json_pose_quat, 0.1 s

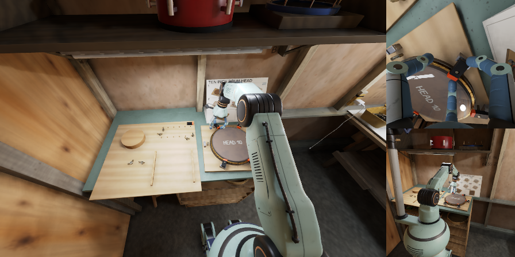R 602 3 62, -18 15 -97, 49 -84 -22, 63, tips 0 -42 147, 31 22 145, -31 22 146. Base. Head -5 50. Camera 49 203 708, 64 -6 -77, -9 -100 0
{"arm": {"position": [0.602, 0.003, 0.062], "rotation": [0.098, -0.958, -0.261, 0.067], "gripper": 0.063, "thumb": [0.000, -0.042, 0.147], "index": [0.031, 0.022, 0.145], "middle": [-0.031, 0.022, 0.146]}, "base": [0.000, 0.000, 0.000], "head": [-0.088, 0.872]}

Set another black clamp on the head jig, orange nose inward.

{"arm": {"position": [0.602, 0.003, 0.063], "gripper": 0.066, "index": [0.033, 0.023, 0.146], "middle": [-0.033, 0.024, 0.147]}, "head": [-0.086, 0.872]}
